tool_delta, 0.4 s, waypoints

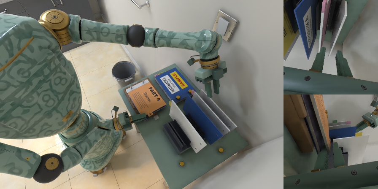R -49 702 302, 97 -2 25, -5 -100 9, 12. L 250 535 326, 24 84 -48, 89 1 46, 26. Base. Camera 750, -7 85 53, 100 8 0

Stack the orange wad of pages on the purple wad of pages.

R481499505500500500499 L494507507498500500500 B500500500
